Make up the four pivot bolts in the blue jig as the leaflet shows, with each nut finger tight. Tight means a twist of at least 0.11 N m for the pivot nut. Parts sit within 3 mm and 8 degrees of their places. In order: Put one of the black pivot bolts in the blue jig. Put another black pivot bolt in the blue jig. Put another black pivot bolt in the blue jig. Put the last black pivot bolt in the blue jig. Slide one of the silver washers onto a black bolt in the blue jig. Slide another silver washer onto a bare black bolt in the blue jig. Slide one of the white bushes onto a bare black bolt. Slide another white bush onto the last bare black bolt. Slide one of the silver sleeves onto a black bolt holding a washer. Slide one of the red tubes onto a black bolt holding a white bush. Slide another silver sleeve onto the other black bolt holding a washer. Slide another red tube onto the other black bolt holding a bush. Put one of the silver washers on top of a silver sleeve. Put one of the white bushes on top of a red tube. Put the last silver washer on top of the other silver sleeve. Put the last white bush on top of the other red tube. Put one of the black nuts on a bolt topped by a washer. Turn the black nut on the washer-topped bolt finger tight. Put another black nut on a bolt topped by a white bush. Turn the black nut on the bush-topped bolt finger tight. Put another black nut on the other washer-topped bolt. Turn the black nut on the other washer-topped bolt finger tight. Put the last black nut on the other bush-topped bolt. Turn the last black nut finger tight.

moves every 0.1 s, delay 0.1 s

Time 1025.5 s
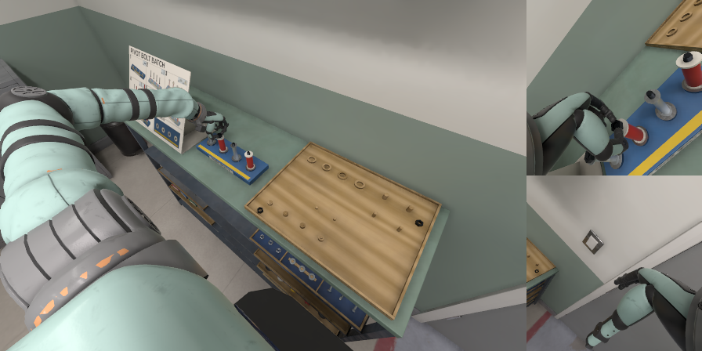C551 R627519247500600500565500576080t513490603i518589604m503590605e611518169 L457623402498600499423498436006t515475590i515449591m506463554e404555330 E540547

L500499499500553498500
L502499498500548499500
L503498498500527500500
L501498498500508500500
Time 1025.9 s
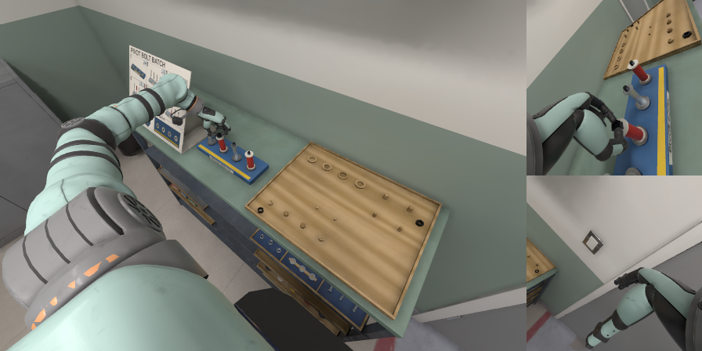C551 R627519247500600500565500576080t513490603i518589604m503590605e611518169 L457623401500600501400500502006t515475590i515449591m506463553e415568336 E540547

hold
hold
hold
Lm500499499
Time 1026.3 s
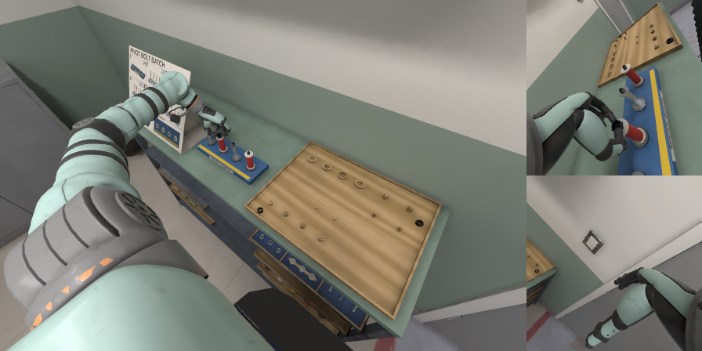C551 R627518247500600500565500576080t513490603i518589604m503590605e611518169 L457623401500600501400500505006t515475590i515449592m506463553e415568336 E540547

Lt500497499i501503499
Lt500501500i500500501m500501500
Li500499500m500501501
Lt500502500i500498500
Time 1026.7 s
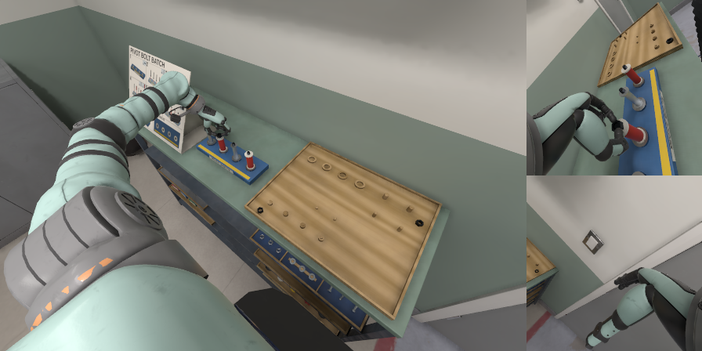C551 R627519247500600500565500576080t513490603i518589604m503590605e611518169 L457623401500600501400500505008t515476591i515448592m506463554e415568336 E540547

Lt500503500i500497499
Lt500504501i500496499
Lt500502500i499497500
Li499497500m500500503
L500498499500486501500m500500505
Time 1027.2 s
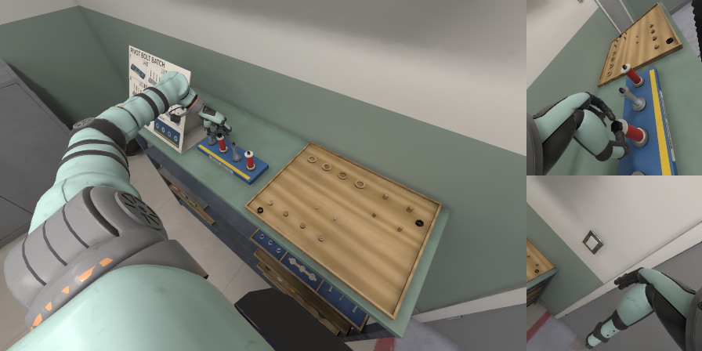C551 R627519247500600500565500576080t513490603i518589604m503590605e611518169 L457623401500600501400500505013t515479591i514444592m506463554e415568336 E540547

L499498500500463501500m500501506
L498498500500449500500m499500505
L499498499500446500500m499500504e481455489
L501498498501451499500t499499500
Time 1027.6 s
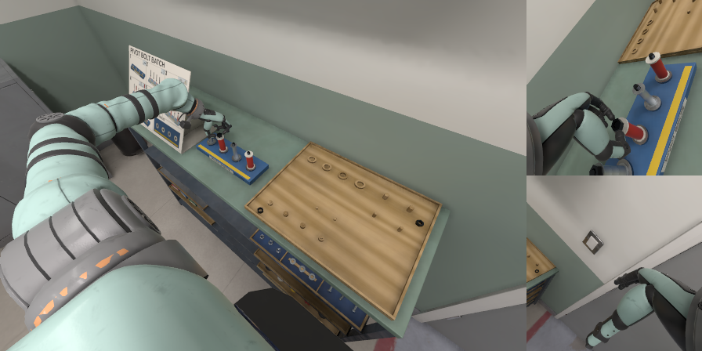C551 R627518247500600500565500576080t513490603i518589604m503590605e611518169 L457623402498600499420497440013t515479591i514443591m505464561e405555330 E540547

L501498497501459499500
L501499498500463499500
L500499498500461499500
L498498499501455500500
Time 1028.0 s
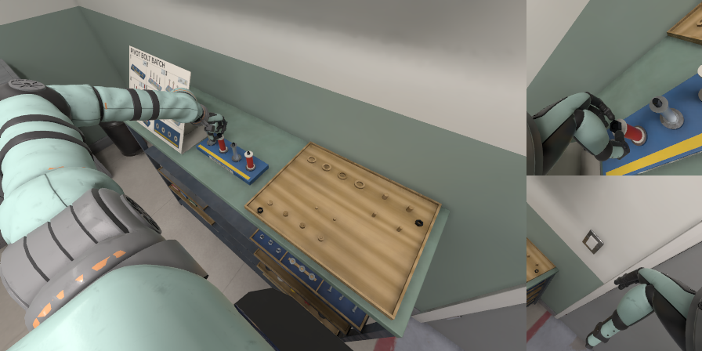C551 R627519247500600500565500576080t513490603i518589604m503590605e611518169 L456623401499600498470498405012t514478591i514443591m505464562e405546330 E540547

L498497500502450500500
L499497500501447500500
L500497499501456501500
L501498498500478502500
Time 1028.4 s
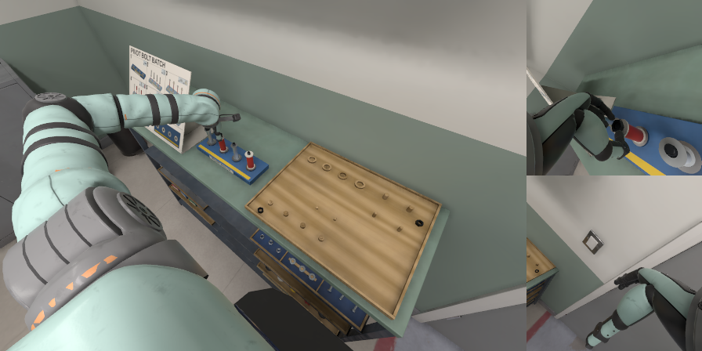C551 R627519247500600500565500576080t513490603i518589604m503590605e611518169 L456623402501600500541499409012t514478591i514443591m505464562e410555335 E540547

hold
hold
L499498498500500500500
Lt501495500i501505500
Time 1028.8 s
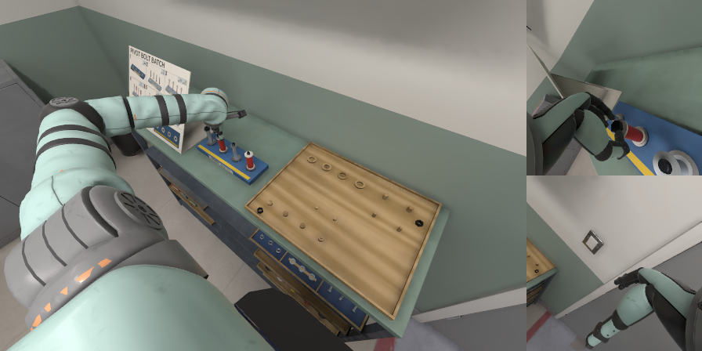C551 R627519247500600500565500576080t513490603i518589604m503590605e611518169 L456623401500600499546499411012t514478591i514443591m505464562e411556335 E540547

hold
Li501505500
Li500505500
Lt500502499i500501499
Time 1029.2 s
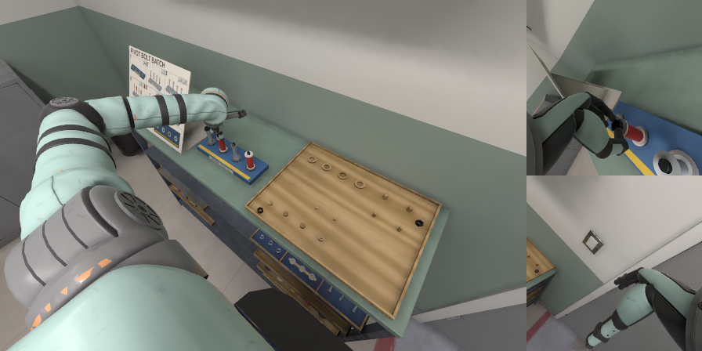C551 R627519247500600500565500576080t513490603i518589604m503590605e611518169 L456623401500600499546499411006t515474591i515447592m505464562e411556335 E540547

L499499499t500499498i500503498m500500499
Lt500496497i501505497m501500497
Lt501494498
L500499499500510500500t501494498i501506498m500500497
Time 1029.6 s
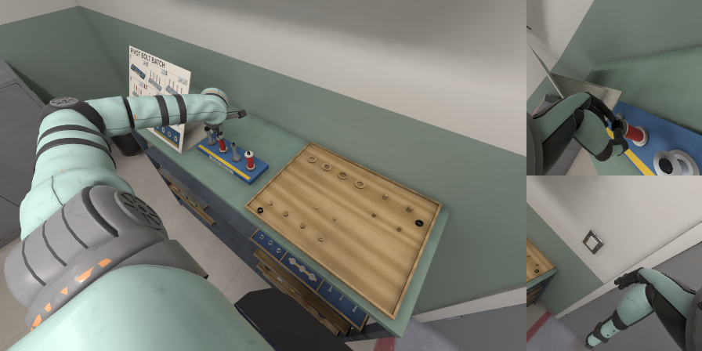C551 R627519247500600500565500576080t513490603i518589604m503590605e611518169 L456623401500600499546499411006t515475590i515449591m506464560e411557335 E540547

L500499499500532500500m500500497e489480492
L500499500500548499500t500494498i501506498
L500499499500551499500m500500497
L500499499500549499500
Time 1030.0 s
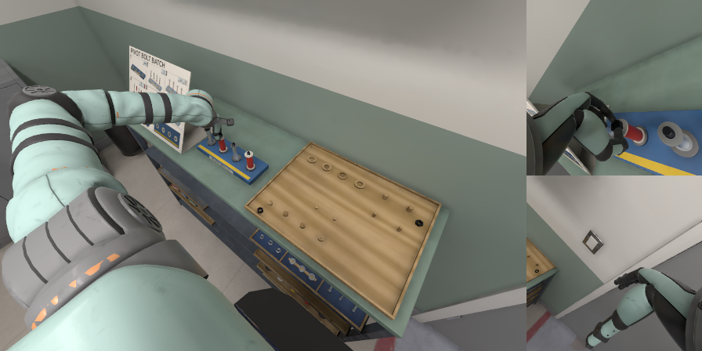C551 R627519247500600500565500576080t513490603i518589604m503590605e611518170 L457623401499600499485499401006t515475590i515449591m505464556e406547331 E540547

L500499500500542499500
L500499501501537499500m500500498
L500499501501537499500e495525498
L500499500500542500500
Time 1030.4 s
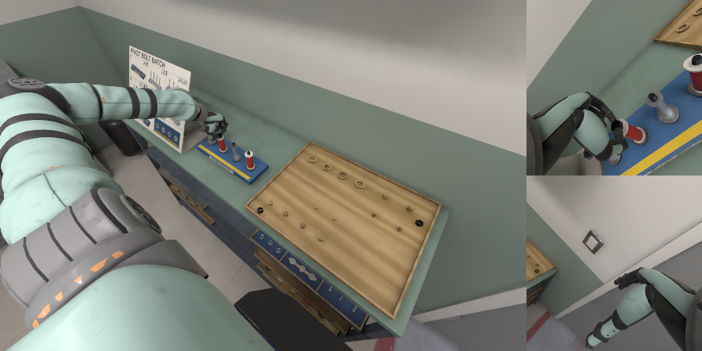C551 R627519247500600500565500576080t513490603i518589604m503590605e611518169 L457623402498600500431499428006t515475590i515449591m505464554e404549330 E540547

L499499498500549499500
L501498498500553498500m500499499
L501499498500550499500
L502499498500532500500t500493497i501507497m500499499
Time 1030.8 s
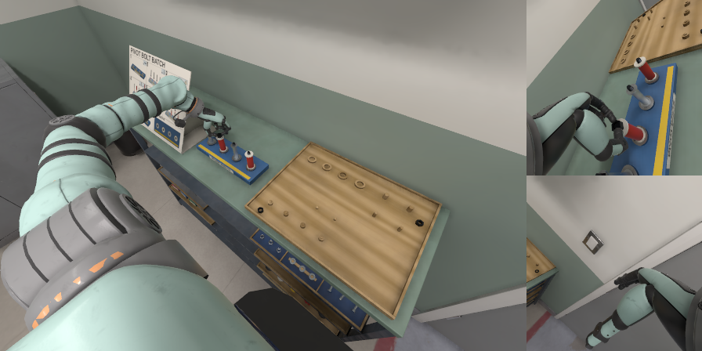C551 R627518247500600500565500576080t513490603i518589604m503590605e611518169 L457623401500600501400500495006t515474590i515449591m505463553e413566334 E540547

hold
hold
hold
Lt501494498i501506498
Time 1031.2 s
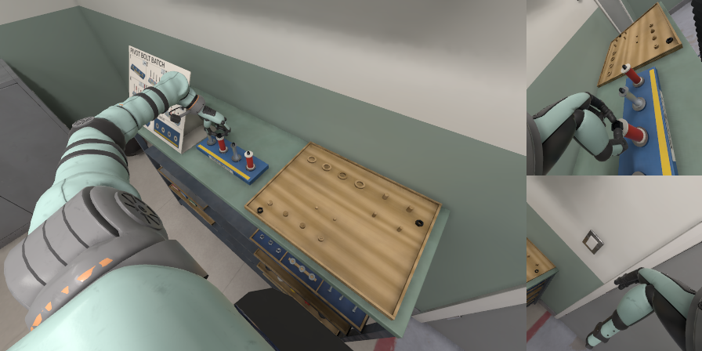C551 R627519247500600500565500576080t513490603i518589604m503590605e611518169 L457623401500600501400500505006t514474590i515449591m505462553e415568336 E540547

Lt500497499i500503499
Lt500501500i500499500
hold
Lt500502500i500498500
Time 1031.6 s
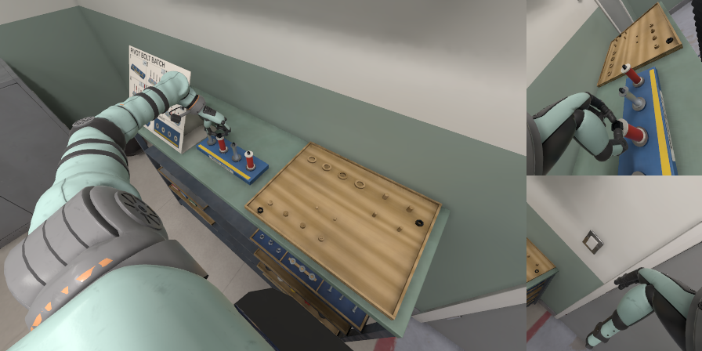C551 R627519247500600500565500576080t513490603i518589604m503590605e611518169 L457623401500600501400500505007t514475590i515448592m505462553e415567336 E540547

Lt500503501i500498500
Lt500504501i500497500
Lt500503500i500497500m500500501
Lt500500499i499497500m500501504
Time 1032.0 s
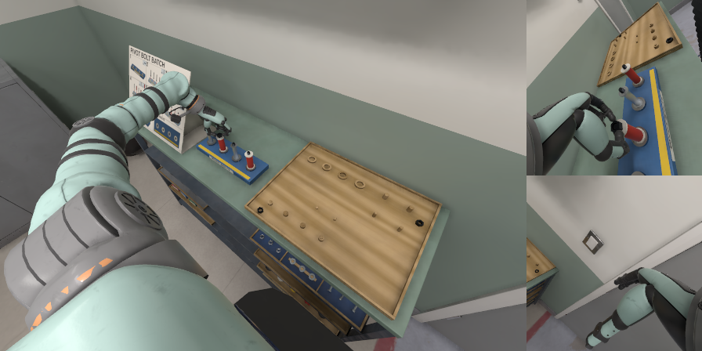C551 R627519247500600500565500576080t513490603i518589604m503590605e611518169 L457623401500600501400500505013t514479591i515445592m505462553e415568336 E540547

Lm500502506
L500498499500499500500t500499500m500501506
L499498500500481500500m500500505
L499498500500459500500m500499504e471477483
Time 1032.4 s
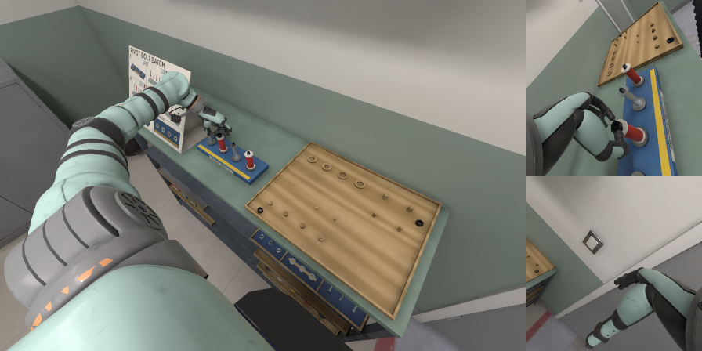C551 R627519247500600500565500576080t513490603i518589604m503590605e611518169 L457623401499600500400499492012t514478590i514443592m505464559e412566334 E540547

L498498498500449500500
L498499498500448500500
L500499498500454500500
L501498498501461499500
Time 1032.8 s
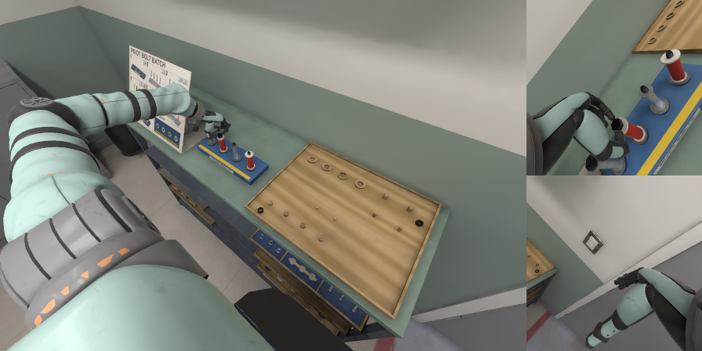C551 R627519247500600500565500576080t513490603i518589604m503590605e612518170 L457623402498600499433498426012t514478590i514443592m505463562e405549330 E540547

L500498498501465499500
L500499498500462499500
L499498499500456500500
L498497500501452500500
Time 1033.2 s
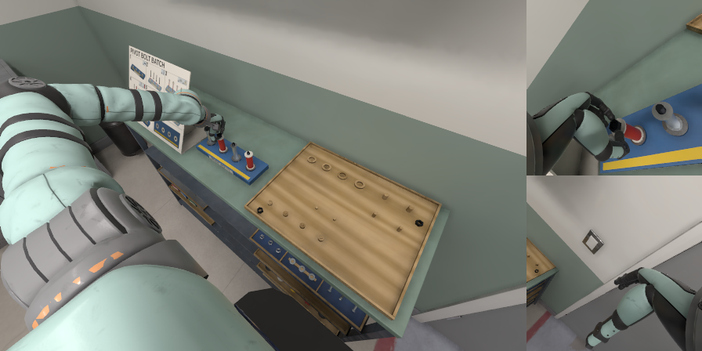C551 R627519247500600500565500576080t513490603i518589604m503590605e611518169 L456623401500600498487498401012t514478590i514443592m505463562e406546331 E540547

L498497499501449501500e514524513
L500498499501455501500
L501498499501476501500
L500499498500493501500
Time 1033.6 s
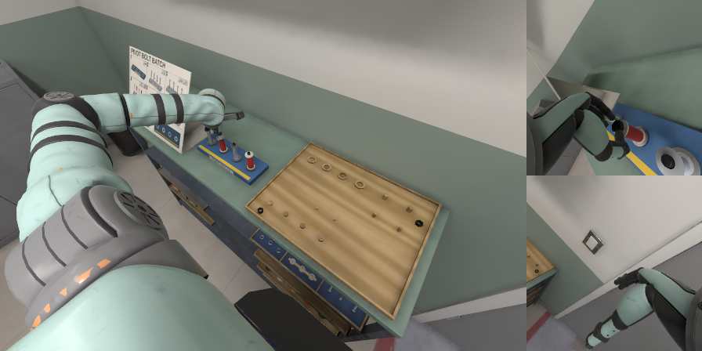C551 R627519248500600500565500576080t513490603i518589604m503590605e611518169 L456623401501600500545499411012t514478590i514443592m505463562e411555335 E540547

hold
hold
hold
Lt500498500i500502500
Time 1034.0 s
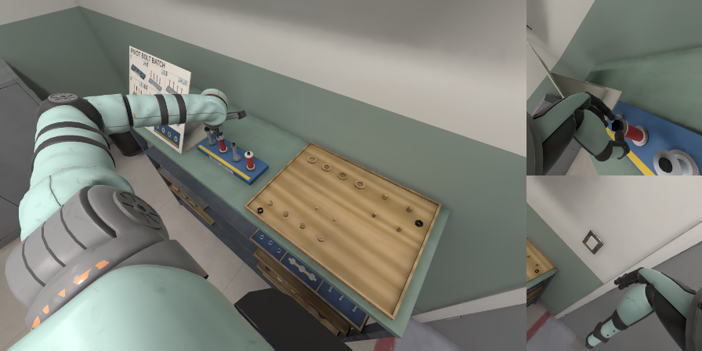C551 R627519247500600500565500576080t513490603i518589604m503590605e611518169 L456623401500600500546500411012t514478590i514443592m505463562e411555336 E540547

Lt501495500i501505500
hold
Li501505500
Lt500502500
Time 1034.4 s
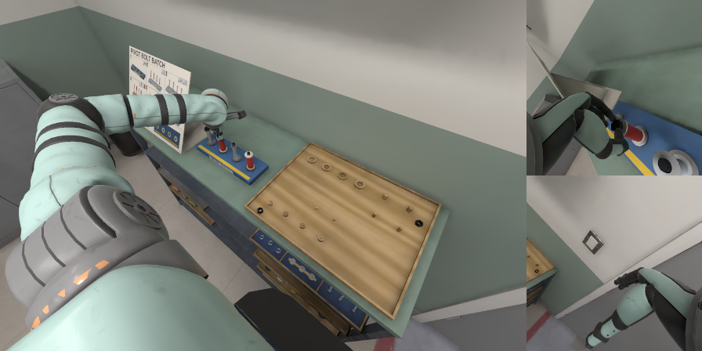C551 R627519247500600500565500576080t513490603i518589604m503590605e611518169 L456623401500600500546499411007t515475591i515447592m505463562e411555335 E540547

Lt500501499i500502499
Lt500497498i500504497m500500498
Lt500493497i501505497m500500497
L500498499500502500500
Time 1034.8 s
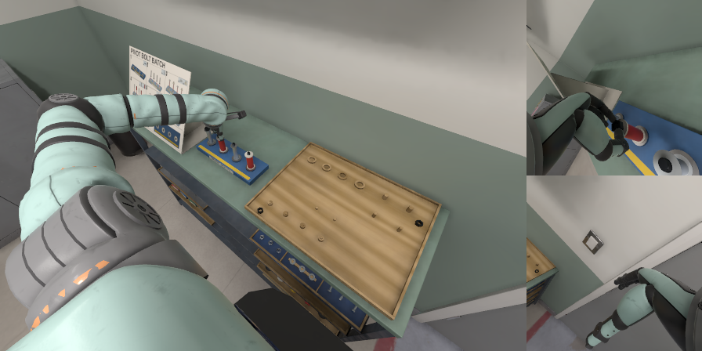C551 R627519247500600500565500576080t513490603i518589604m503590605e611518169 L456623401500600499546499411006t515475590i515449591m505463560e411555335 E540547

L500498500500519500500t500493498i501506498m500500497
L500499500500540500500
L499499499500549500500i501507497m500500497
L500499498499550499500
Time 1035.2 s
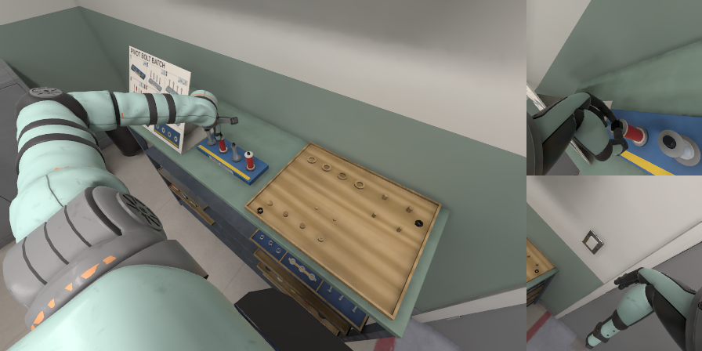C551 R627519247500600500565500576080t513490603i518589604m503590605e611518169 L456623401499600499498499400006t514474590i515449591m505463557e407548332 E540547

L500499499500545499500
L500499501501539499500m500500498
L500499501500535499500
L501499501500537500500e495530497
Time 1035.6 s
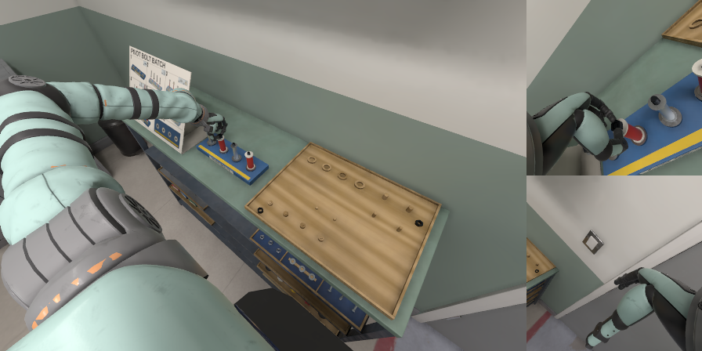C551 R627519248500600500565500576080t513490603i518589604m503590605e611518169 L457623402499600499440498420006t514474590i515449591m505463555e406545331 E540547

L500498500501545500500t501493497m500499498
L498498498500552499500
L500499498500554498500
L502499498500546499500
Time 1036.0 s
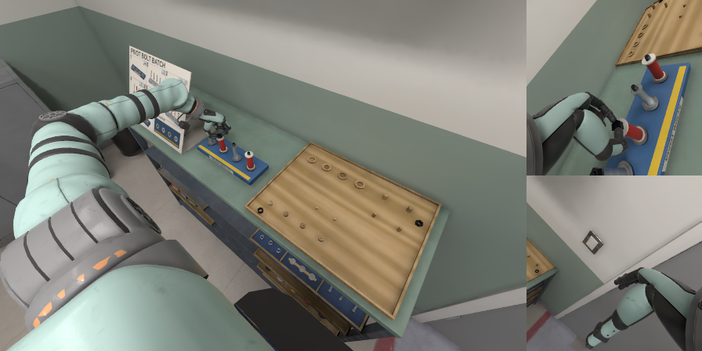C551 R627519248500600500565500576080t513490603i518589604m503590605e612518169 L457623402500600500402500483006t515474590i515449591m505462553e410565333 E540547

L502499498500525500500
L501498499500508501500
hold
L499498498
